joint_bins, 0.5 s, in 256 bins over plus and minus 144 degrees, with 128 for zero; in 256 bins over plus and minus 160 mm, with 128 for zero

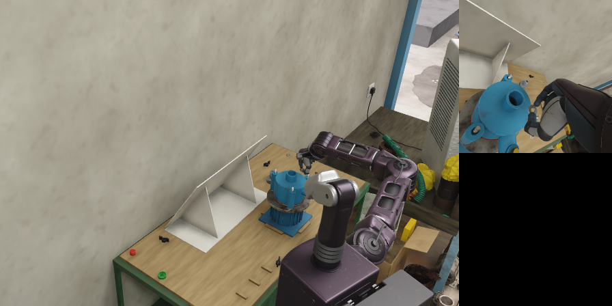R joints 121 71 -123 91 72 -59 49, 541 -428 238, 3 -1 -100, 92 -40 3, 7, tips 15 24 91, 15 51 92, 5 38 54, -8 35 48, -18 34 44. Torso joints 741. Base. Camera -449 673 1238, 66 -51 -54, -59 -81 5

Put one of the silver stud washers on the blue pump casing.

127 129 129 123 130 130 122 0 128 128 128 128 128 128 128 128 128 128 128 128 128 128 128 128 128 128 128
